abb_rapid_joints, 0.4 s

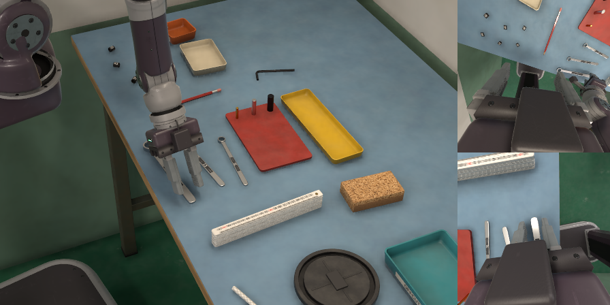R joints -3 25 88 63 -77 31 172, 309 -286 34, -3 -50 -86, -100 4 0, 33. L joints -24 29 14 105 0 32 24, 412 36 237, 0 0 -100, 0 -100 0, 94. Torso joints 820. Camera -221 -1220 1069, 42 62 -66, 83 -55 1
T_ROB_R: MoveAbsJ [-3.4,24.5,88.0,63.3,-76.8,30.9,171.5], vmax, fine, tool0;
T_ROB_R: g_MoveTo 33.0;
T_ROB_L: MoveAbsJ [-23.6,29.3,13.7,105.4,-0.1,31.7,23.6], vmax, fine, tool0;
T_ROB_L: g_MoveTo 94.0;
Set_torso [819.8];

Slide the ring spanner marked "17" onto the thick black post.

T_ROB_R: MoveAbsJ [-3.2,26.4,89.0,60.6,-78.3,30.6,172.6], vmax, fine, tool0;
